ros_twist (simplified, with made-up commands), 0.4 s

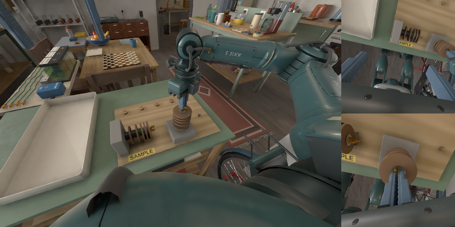R 395 -195 180, 0 -1 -100, 44 -90 1, 3. L 413 59 424, 0 0 -100, 0 -100 0, 110. Base. Head -22 46. Camera 104 -30 483, 64 -25 -73, -37 -93 0

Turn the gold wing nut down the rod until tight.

right_twist: {linear: {x: 0.001, y: 0.000, z: 0.000}, angular: {x: 0.00, y: 0.02, z: -0.06}}
right_gripper: {position: 0.045}
left_twist: {linear: {x: 0.000, y: 0.000, z: 0.000}, angular: {x: 0.00, y: 0.00, z: 0.00}}
left_gripper: {position: 0.110}
cmd_vel: {linear: {x: 0.000, y: 0.000}, angular: {z: 0.000}}
head: {pan: 0.00, tilt: 0.00}
